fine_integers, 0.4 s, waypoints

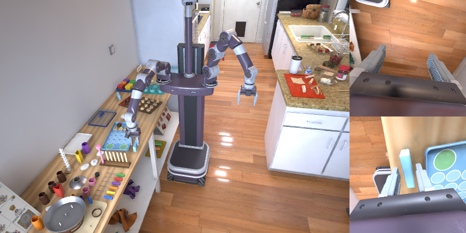R 573 -278 54, 1 0 -100, 15 -99 1, 37. L 297 458 293, 0 0 -100, 0 100 0, 94. Base. Camera 1707 336 1154, -79 -22 -58, -23 97 -5
57301,-27760,5360,31279,2319,198,3659,29655,45792,29253,-3,-31396,21,9400,0,0,0

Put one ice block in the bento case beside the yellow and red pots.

57303,-27801,5267,31283,2315,178,0,29658,45776,29258,-2,-31398,13,9400,-18,-1,0
